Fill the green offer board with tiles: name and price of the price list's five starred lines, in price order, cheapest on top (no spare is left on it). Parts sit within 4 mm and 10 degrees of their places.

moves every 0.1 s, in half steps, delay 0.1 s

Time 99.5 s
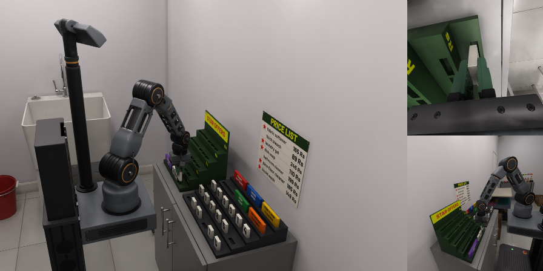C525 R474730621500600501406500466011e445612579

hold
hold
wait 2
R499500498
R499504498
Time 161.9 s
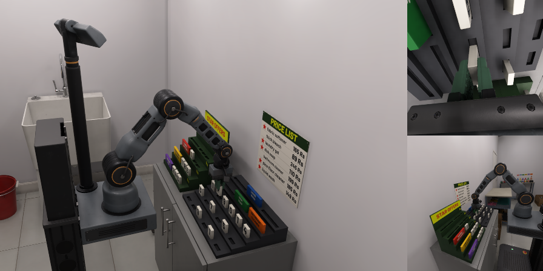C525 R521720587500600501406500466011e462612560

R459450581
R453466592
R451474596
R451478596
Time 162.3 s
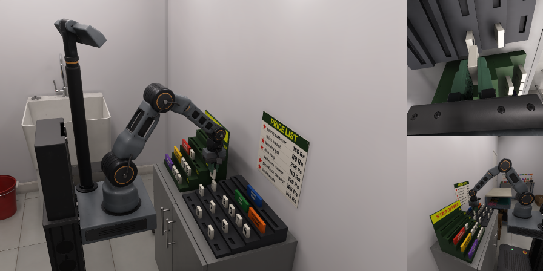C525 R510709607500600501406500466011e454610566

R451480596
R451480596
R454484596
R455500591
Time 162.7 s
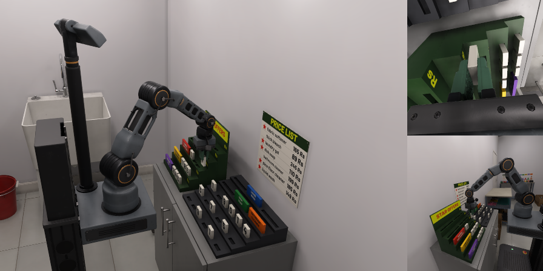C525 R499705629500600501406500466011e450611574

R461518580
R476532551
R490536522
R498524504
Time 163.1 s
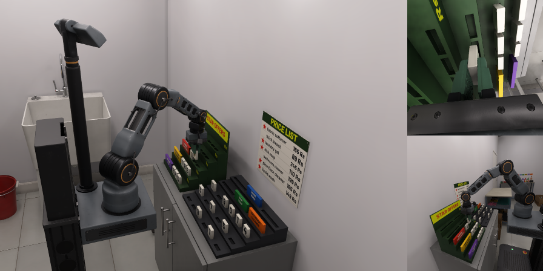C525 R493711640500600501406500466011e450616582

hold
hold
hold
R500502500
R500506500
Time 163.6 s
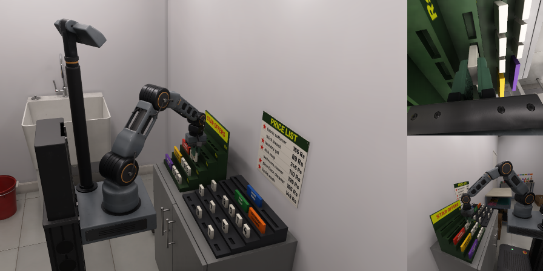C525 R493712640500600501406500466011e450616582

R499508498
R499510498
R500510500
R500512500
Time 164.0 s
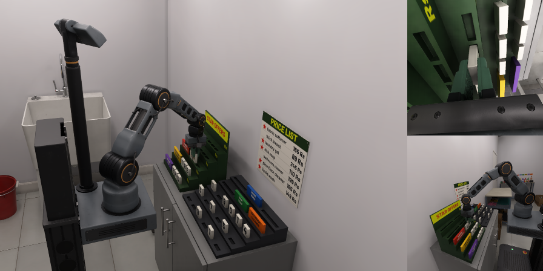C525 R493714640500600501406500466011e451617583

R500512500
R500512500
R500508500
hold
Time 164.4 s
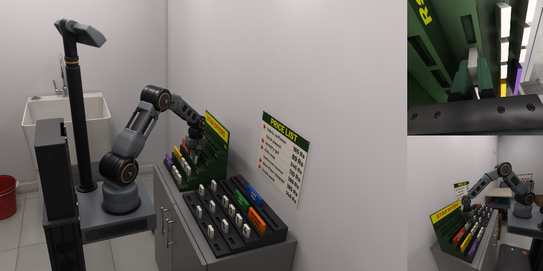C525 R493716640500600501406500466011e451618583

hold
R502502499500500500514
hold
hold
hold
